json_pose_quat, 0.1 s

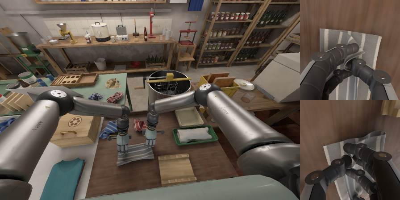R 395 -28 36, -41 17 -90, -91 -8 40, 0, tips 0 -6 145, 23 -1 144, 0 11 148, -23 -3 144. L 376 150 39, -41 13 -90, 91 7 -41, 0, tips 0 2 145, 23 4 144, 0 -13 149, -23 1 144. Base. Camera 136 -8 780, 68 -8 -73, -11 -99 0
{"right": {"position": [0.395, -0.028, 0.036], "rotation": [0.081, 0.703, -0.674, -0.212], "gripper": 0.000, "thumb": [0.000, -0.006, 0.145], "index": [0.023, -0.001, 0.144], "middle": [0.000, 0.011, 0.148], "ring": [-0.023, -0.003, 0.144]}, "left": {"position": [0.376, 0.150, 0.039], "rotation": [0.199, -0.676, -0.703, 0.100], "gripper": 0.000, "thumb": [0.000, 0.002, 0.145], "index": [0.023, 0.004, 0.144], "middle": [0.000, -0.013, 0.149], "ring": [-0.023, 0.001, 0.144]}, "base": [0.000, 0.000, 0.000]}

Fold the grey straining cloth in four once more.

{"right": {"position": [0.398, -0.028, 0.035], "rotation": [0.082, 0.703, -0.676, -0.206], "thumb": [0.000, 0.004, 0.140], "index": [0.023, 0.000, 0.144], "middle": [0.000, 0.000, 0.144]}, "left": {"position": [0.380, 0.151, 0.038], "thumb": [0.000, -0.009, 0.140], "middle": [0.000, 0.001, 0.144]}}
